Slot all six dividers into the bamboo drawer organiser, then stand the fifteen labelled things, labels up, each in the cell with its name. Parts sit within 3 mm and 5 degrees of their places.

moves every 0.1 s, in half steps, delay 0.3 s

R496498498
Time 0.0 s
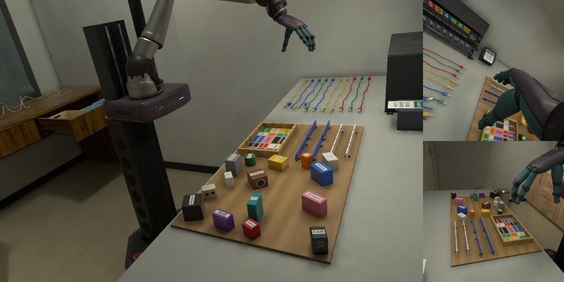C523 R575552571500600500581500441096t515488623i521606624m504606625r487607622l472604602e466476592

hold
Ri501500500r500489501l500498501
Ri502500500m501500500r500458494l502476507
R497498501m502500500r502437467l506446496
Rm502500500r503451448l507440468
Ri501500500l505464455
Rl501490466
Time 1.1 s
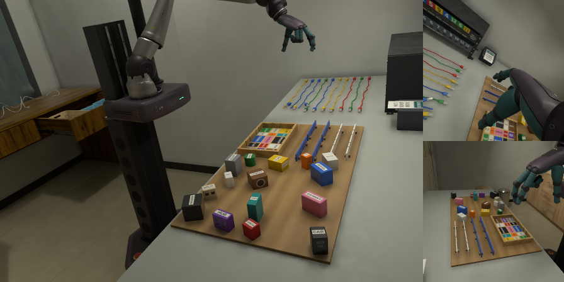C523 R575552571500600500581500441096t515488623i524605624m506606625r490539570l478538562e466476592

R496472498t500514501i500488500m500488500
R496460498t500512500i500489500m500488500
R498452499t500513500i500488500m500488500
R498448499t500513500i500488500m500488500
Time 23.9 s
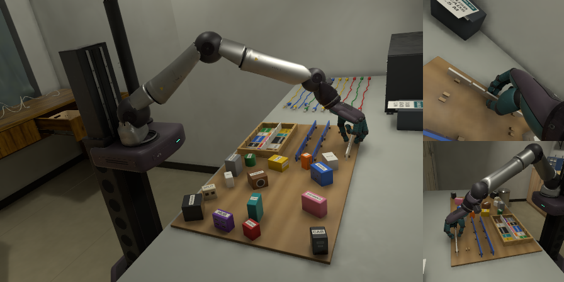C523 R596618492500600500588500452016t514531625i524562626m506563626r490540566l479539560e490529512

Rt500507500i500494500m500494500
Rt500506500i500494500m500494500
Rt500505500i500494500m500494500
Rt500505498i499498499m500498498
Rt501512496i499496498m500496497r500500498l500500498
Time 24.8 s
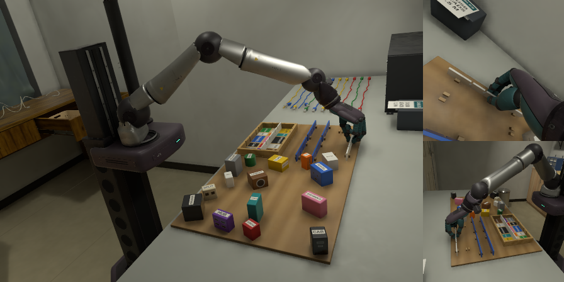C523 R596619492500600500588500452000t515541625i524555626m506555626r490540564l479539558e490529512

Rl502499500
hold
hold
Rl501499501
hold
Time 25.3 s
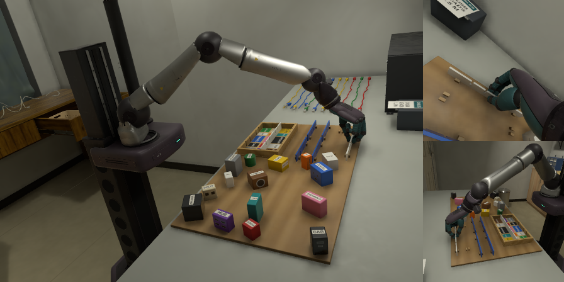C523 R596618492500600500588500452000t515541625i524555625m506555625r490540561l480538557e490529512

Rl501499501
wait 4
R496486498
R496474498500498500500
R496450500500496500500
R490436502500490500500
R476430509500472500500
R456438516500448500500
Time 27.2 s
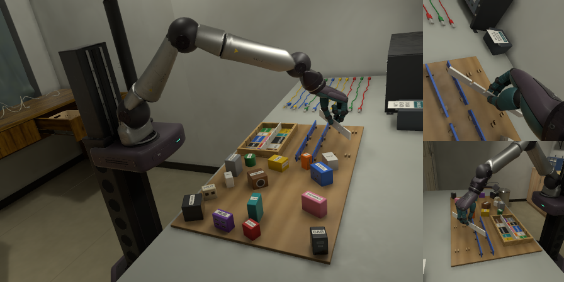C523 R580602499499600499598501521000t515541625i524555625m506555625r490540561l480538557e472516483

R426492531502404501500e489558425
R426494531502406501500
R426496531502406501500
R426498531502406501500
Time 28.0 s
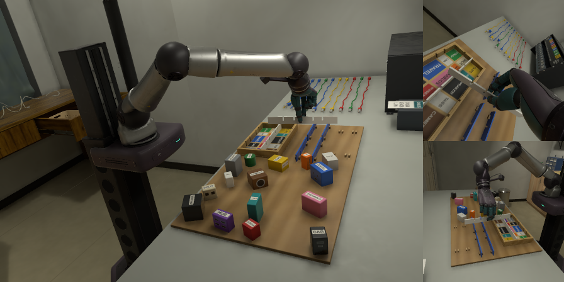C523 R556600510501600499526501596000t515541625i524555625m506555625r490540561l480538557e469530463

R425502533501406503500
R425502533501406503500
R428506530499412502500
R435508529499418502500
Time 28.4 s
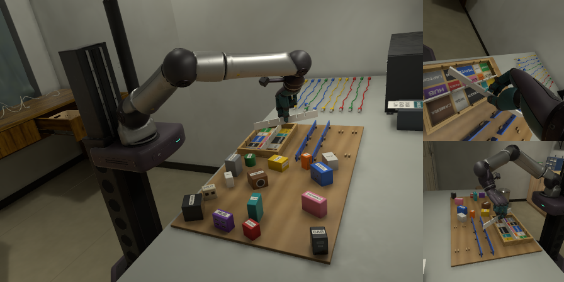C523 R544600515501600500472501596000t515541625i524555625m506555625r490540561l480538557e473534464

R444512524499432502500
R455516520499444502500
R464518513499458502500e516514509
R474518510499468502500
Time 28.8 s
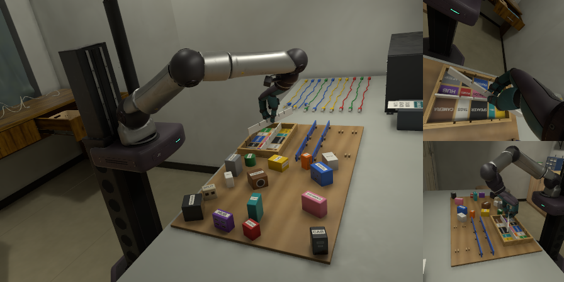C523 R532601521501600500426501567000t515541625i524555625m506555625r490540561l480538557e476534468

R482516505500480500500
R489514504500488500500
R493508501
hold
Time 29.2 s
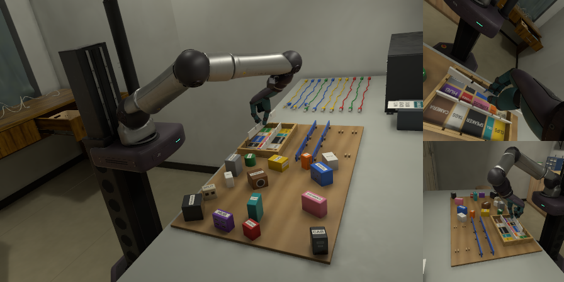C523 R527604523500600500414500551000t515541625i524555625m506555625r490540561l480538557e478536469

hold
hold
R498502499504500502500
R499504497506500502500
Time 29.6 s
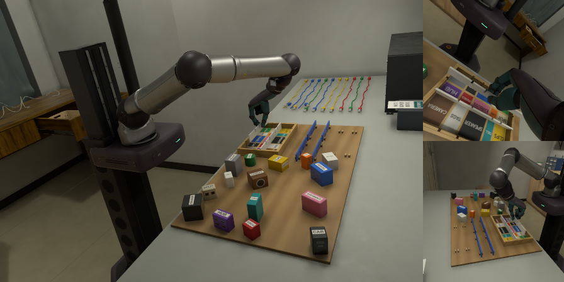C523 R526606523500600500412500548000t515541625i524555625m506555625r490540561l480538557e479537469

R501508498508500506500
R501512498508500506500
R501516498508500506500
R499518497
R499514497504500502500
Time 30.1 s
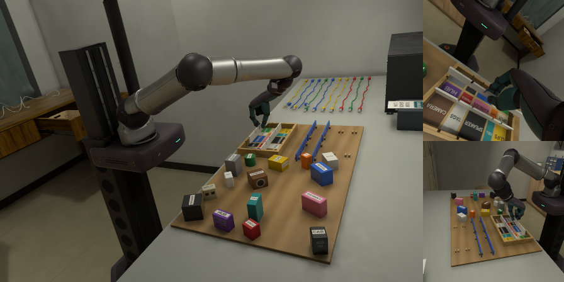C523 R527607523497600503412496548000t515541625i524555625m506555625r490540561l480537557e480539469

R498510499
R498506499
hold
hold
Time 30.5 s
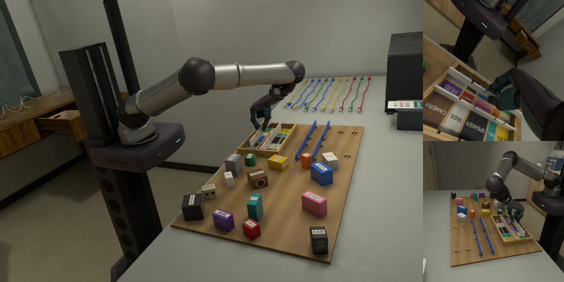C523 R527610523496600506412493548000t515541625i524555625m506555625r490540561l480537557e480542468

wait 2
R497500501499500497500
hold
R498502499
R498502499
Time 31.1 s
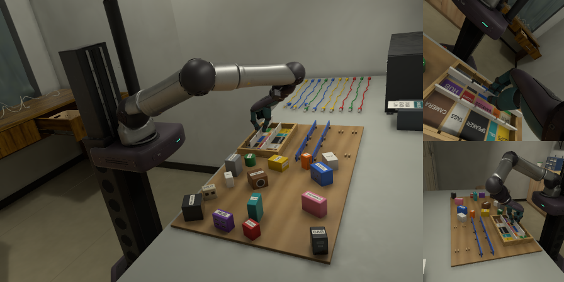C523 R527611523496600506412493547000t515541625i524555625m506555625r490540561l480538557e481542468

R496504498501500498500
R496504498
R496504498
R496504498
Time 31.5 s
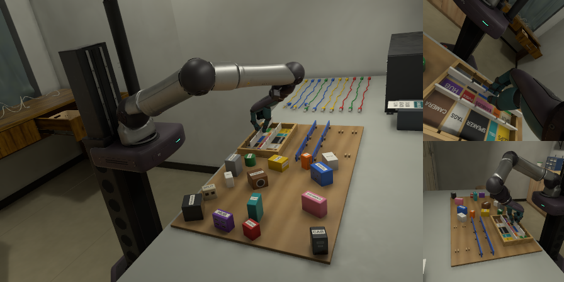C523 R527611523497600506412494548000t515541625i524555625m506555625r490540561l480537557e480542468

R498504499497500501500
R498504499
R497504501497500503500
R497504501497500501500
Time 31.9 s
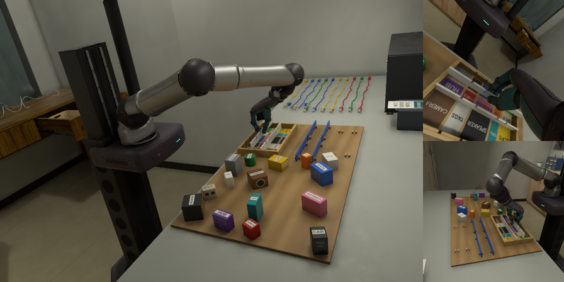C523 R527612523497600506412495547000t515541625i524555625m506555625r490540561l480538557e480542468

hold
R498500499
hold
hold
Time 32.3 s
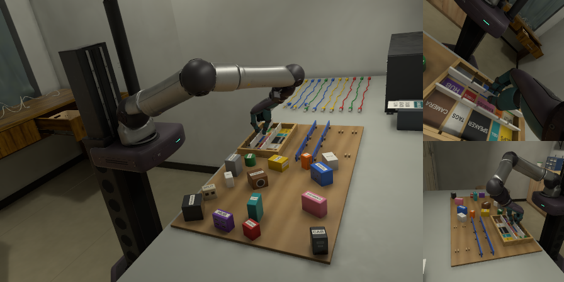C523 R527613523496600504412495548000t515541625i524555625m506555625r490540561l480537557e481542468

R498500499
R498504499
R498510499499500502500
R498512499
R498514499
R498512499498500499500
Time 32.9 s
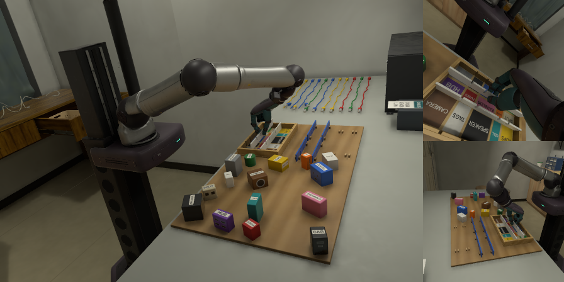C523 R527614523496600504412495548000t515541625i524555625m506555625r490540561l480537557e481543469

R498510499
R498510499
hold
R498504499
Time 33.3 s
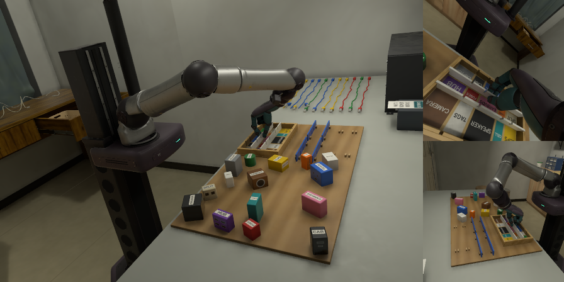C523 R527616523496600503412495548000t515541624i524555625m506555625r490540561l480537557e482544469

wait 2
R498498499t501509497i499496498m500495498l500499501
R498496499t500499500i500499500m500499500l500500501
R498492499t500498500i500502500m500502500l500501500
R498490499t500496500i500504500m500504500l500501499
R498482499t500493499i500506499m500506499r500500501l500501500
R498472499t500494500i500505500r500500502l500500501
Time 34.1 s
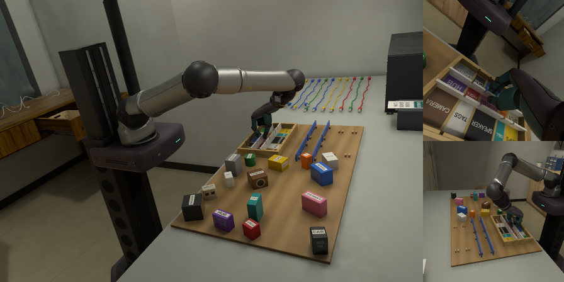C523 R527617523496600503412495548002t515540625i524556626m506556626r490540561l480537558e482544469

R501458494500510500500t500497500i500501500m500501500r500500504
R506450487500522500500l500500501
R512454477500542500500m500499500l500501501
R518464469501558498500r500500502
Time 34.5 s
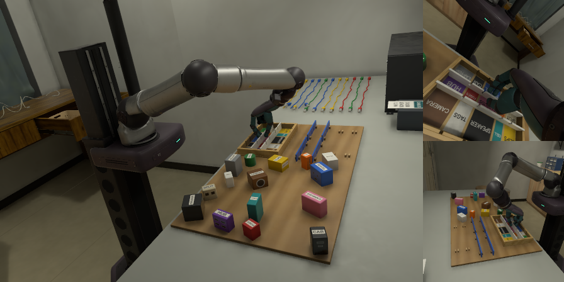C523 R527614523496600503412495548014t515533624i524562625m506562625r490540562l479538558e481542469

R524476460501574498500l500501501e452482455
R528484455498584499500e445486450
R531490453498590499500e440482452
R531494453498592499500
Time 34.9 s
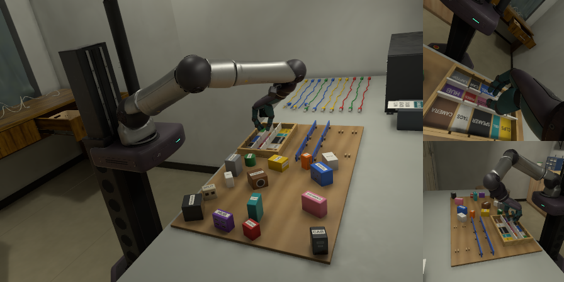C523 R530607519497600504427495568012t515533624i524560625m506560625r490540565l479539559e475538464

R529496452501592498500
R529496452501592498500
R531496453500590500500
R531494453498590499500
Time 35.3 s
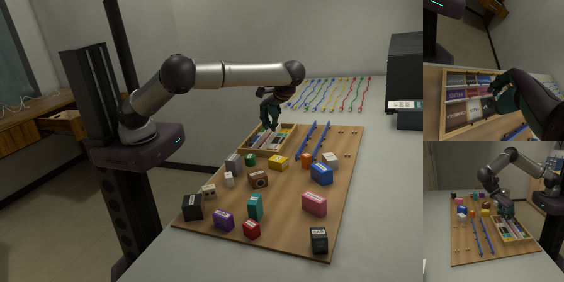C523 R536606511499600503476497597012t515533624i524560625m506560625r490540566l479539560e465534457

R531496453498590499500
R531496453498592499500
R531496453498592499500
R531496453498592499500
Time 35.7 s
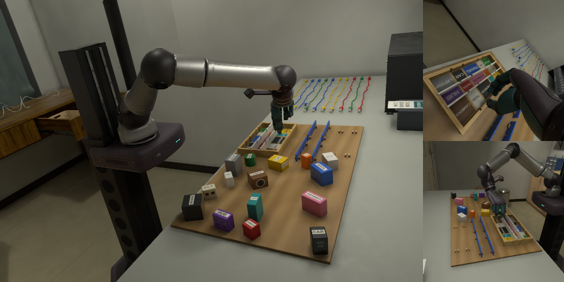C523 R541605504500600503522497597012t515533624i524560625m506560625r490540566l479539560e455526455

R531496453498592499500
R531496454500590500500
R532496455500590500500
R532496455499592502500
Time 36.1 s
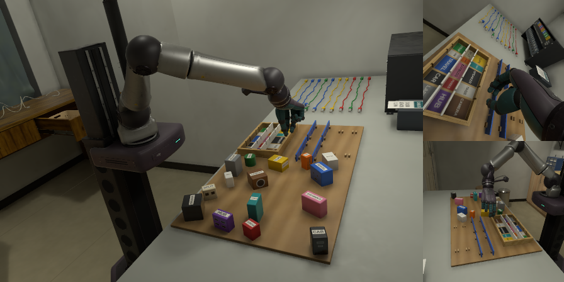C523 R547605495501600501574498567012t515533624i524560625m506560625r490540566l479539560e450516461

R533496453497592501500
R533496453497590501500
R530498456498586499500
R528500460498578499500
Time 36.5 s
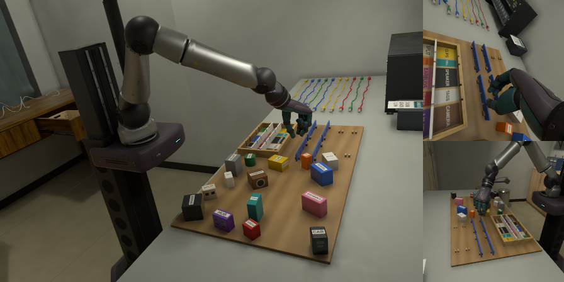C523 R552605488500600501596500527012t515533624i524560625m506560625r490540566l479539560e453505477

R523502466498568499500
R519506471498556499500
R514510478497542501500
R509514484497530501500
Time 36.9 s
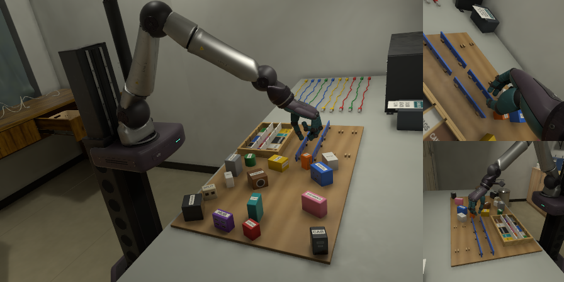C523 R558605481500600501598500479012t515533624i524560625m506560625r490540566l479539560e461501499

R507514490499520502500
R502512494
hold
R498504499500502500500
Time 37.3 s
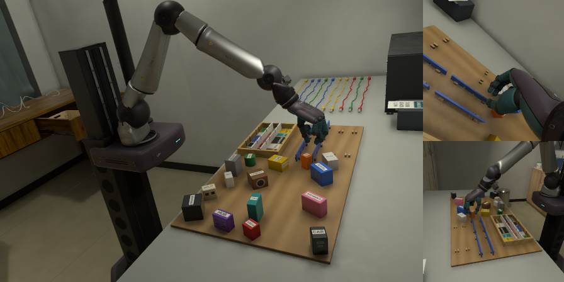C523 R560607477500600500590500456012t515533624i524560625m506560625r490540566l479539560e467503510

hold
hold
hold
hold
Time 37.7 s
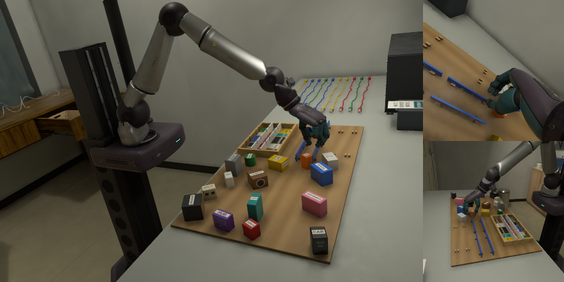C523 R561609476500600500588500453012t515533624i524560625m506560625r490540566l479539560e468504511

R496514498t500498500i500502500m500502500
R494528498
R494536498t500498500m500502500
R496534498
R498528499
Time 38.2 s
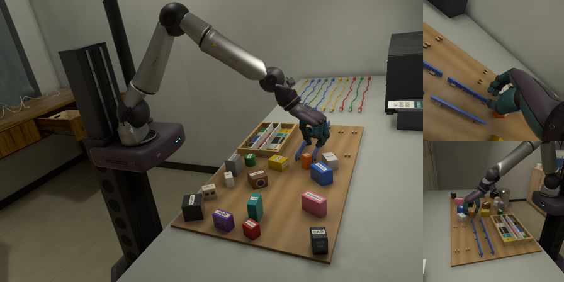C523 R561610476500600500588500452014t515532624i524561625m506562625r490540566l479539560e469505511

R497522501
R497516501
R498512499
hold
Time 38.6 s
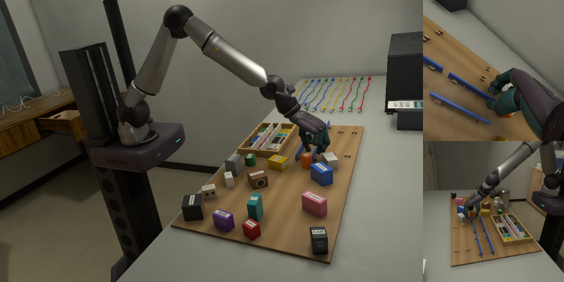C523 R561616476500600500588500452017t515531624i524562625m506563625r490540566l479539560e472507511

hold
hold
Rt500506500i500496500m500495500
hold
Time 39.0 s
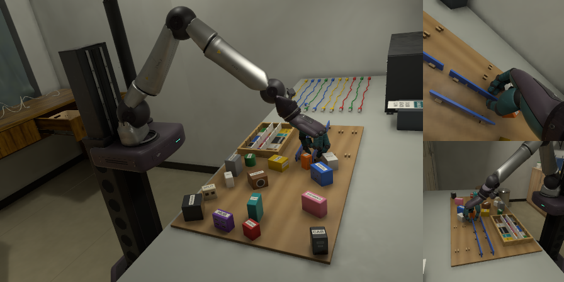C523 R561618476500600500588500452017t515531624i524562625m506563625r490540566l479539560e473508511

Rt500505500i500496500m500495500
Rt500505500i500496500m500495500
Rt500505500i500496500m500495500
Rt500505500i500496500m500495500
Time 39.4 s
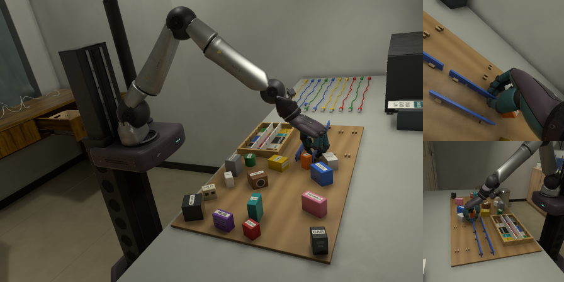C523 R561618476500600500588500452007t515536625i524558625m506558625r490540566l479539560e473508511

Rt500500499i500495500m500499499
Rt500505498i499499499m500497498
Rt501513496i498497498m499495497r500500498l500500498
Rt502519493i498495497m499492496r500500497
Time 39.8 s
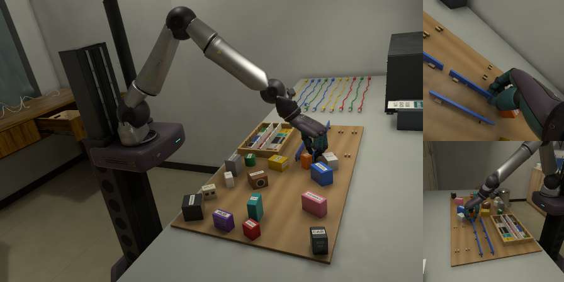C523 R561618476500600500588500452002t515538625i524555626m507555626r490540566l479539560e473508511

Rt502519493i498493497m499491496l501500497
Ri499492497r500500497
Rr500500497l501501497
hold
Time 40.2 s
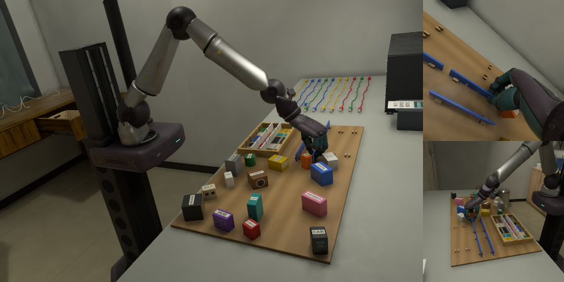C523 R561618476500600500588500452000t515541624i523555625m506554625r491540563l479539557e473508511

Rr499500497l500500498
Rl500500498
Rr500501497l500500498
Rl501499502
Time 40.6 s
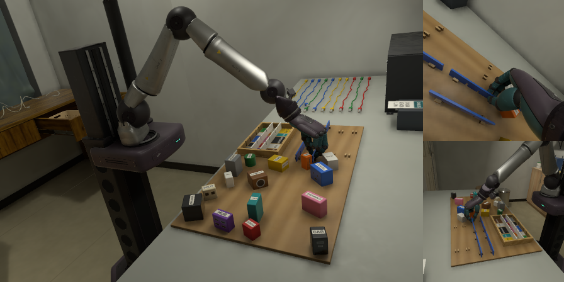C523 R561618476500600500588500452000t515541624i524555625m506554626r490540560l479540554e473508511

Rl501500503
Rl501500503
Rl501499502
hold
hold
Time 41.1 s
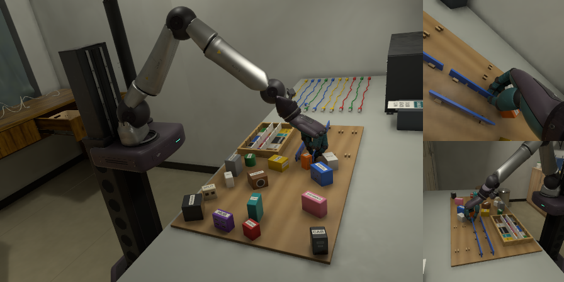C523 R561618476500600500588500452000t515541624i524555625m506554626r491541558l479540555e473508511

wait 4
R496488500
R496474500
R496452500
R497436501498498499500
R494422513498488499500
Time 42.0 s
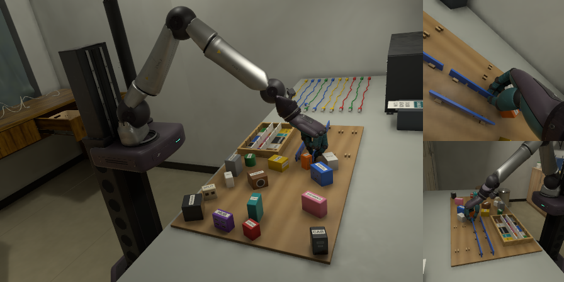C523 R560616476500600500588500452000t515541624i524555625m506554626r491541558l480538556e472507511

R490418528500472500500
R482434553500450500500
R475456574502430501500
R470476590500416500500
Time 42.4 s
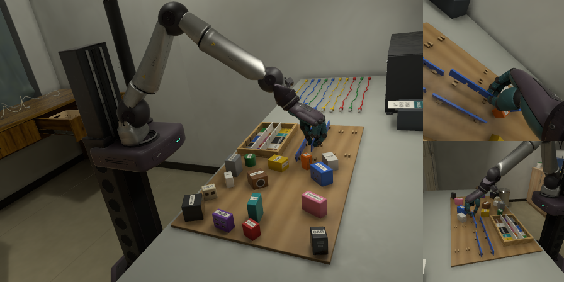C523 R560605478500600500591500458000t515541624i524555625m506554626r491541558l480538556e465502509

R470486594500412500500
R472492597501410498500
R472496597503410499500
R470498596503410499500
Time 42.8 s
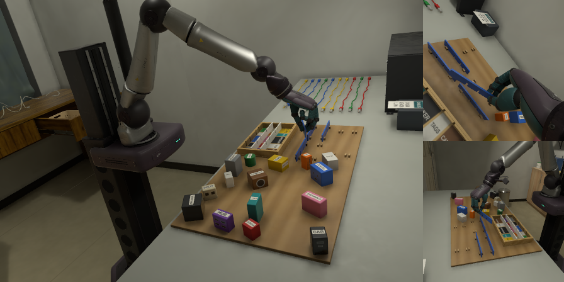C523 R556600492499600499600501500000t515541624i524555625m506554626r491541558l480538556e455498495

R470498594503410499500
R472502590502416501500
R473506582502422501500
R476512570502434501500
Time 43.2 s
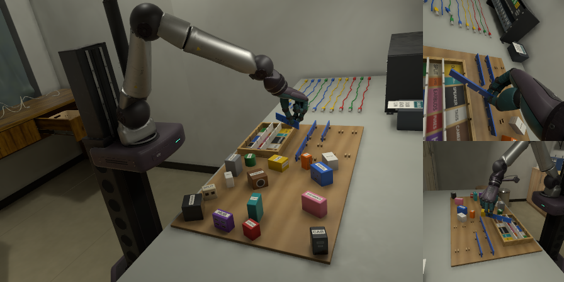C523 R551599508500600499587501549000t515541624i524555625m506554626r491541558l480538556e453503480

R482514557502446501500
R485516544502460501500
R488516532502470501500
R491514520502480501500
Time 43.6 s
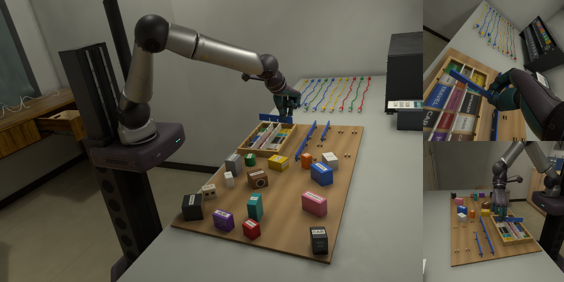C523 R547601520500600499560501580000t515541624i524555625m506554626r491541558l480538557e457511472

R493512510
R496508505
hold
hold
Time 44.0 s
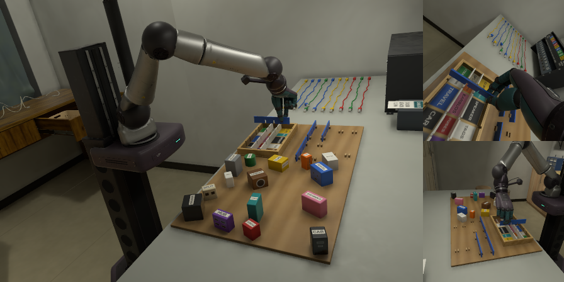C523 R546604524500600500548501588000t515541624i524555625m506554626r491541558l480538557e461515470

hold
R498500499502500496500
R496502498502498494500
R496508498503498493500
R497512497503498493500
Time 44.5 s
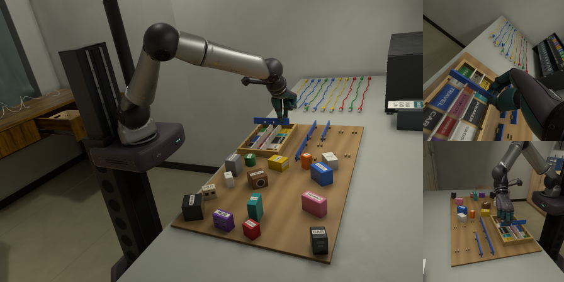C523 R546604525500600500548500588000t515541624i524555625m506554626r491541558l480538557e461515470

R499516497
R496518498502500494500
R498514499
R498510499
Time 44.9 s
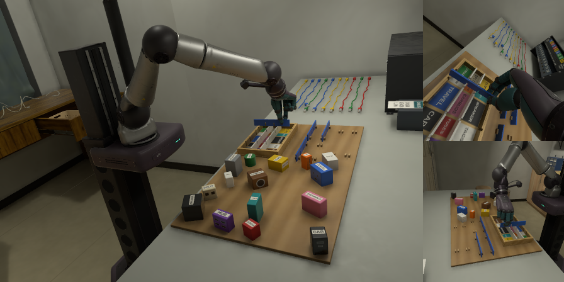C523 R546606525504600502547497588000t515541624i524555625m506554626r491541558l480538557e461517468

R498506499
hold
hold
hold
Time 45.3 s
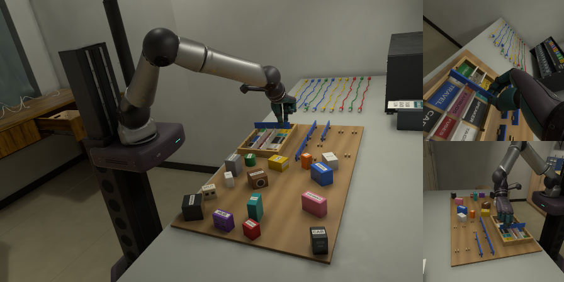C523 R546608524505600502547496588000t515541624i524555625m506554626r491541558l480538557e461518466

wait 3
R498500499
R498502499
R498504499
R497506501498500499500
R497506501
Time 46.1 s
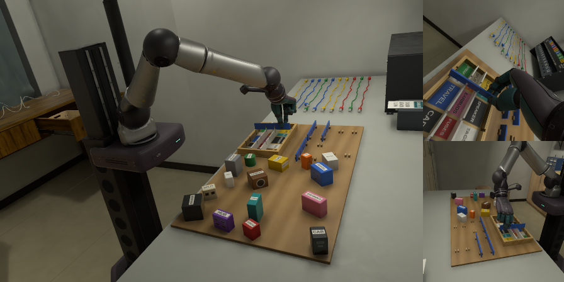C523 R546609524505600502547496588000t515541624i524555625m506554626r491541558l480538557e461518466

R496506500
hold
R496504500
R498504499502500501500
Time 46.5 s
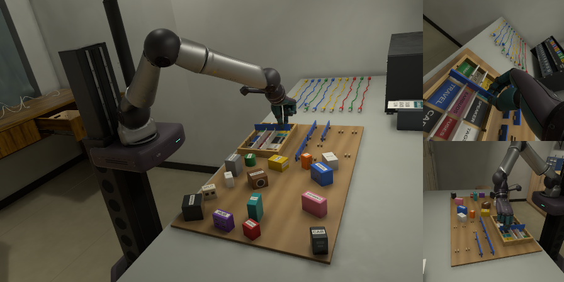C523 R546610525506600501547496588000t515541624i524555625m506554626r491541558l480538557e461519467

R498506499503500503500
R501506498502500505500
R501506498502500505500
hold
